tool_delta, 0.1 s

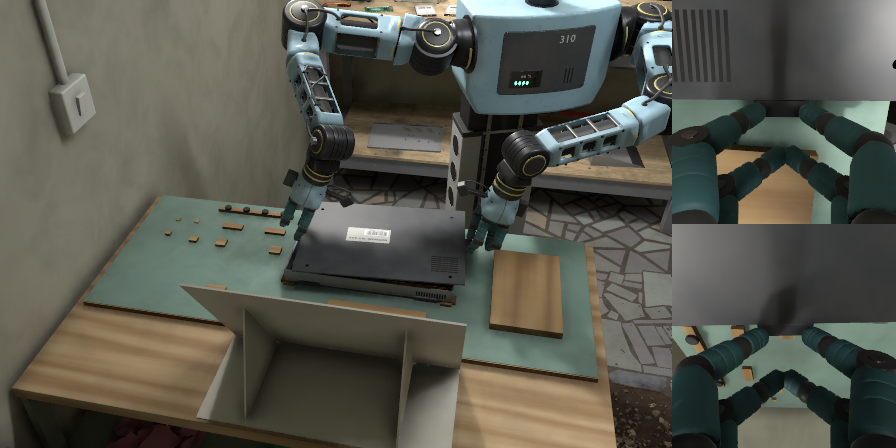R -116 839 1108, -40 91 6, -15 0 -99, 24, tips 18 -19 131, 19 22 132, -19 5 127, -19 -6 127. L 265 853 1050, -27 96 5, 15 -1 99, 25, tips 19 19 131, 19 -22 132, -19 -4 126, -19 6 127. Base. Camera 925, -2 60 80, 100 3 0

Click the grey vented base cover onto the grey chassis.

R491485508503500506485t500523490i500466482m500483490r500517490 L511492507499500507485t500478490i500534483m500517489r500482489 B500500500
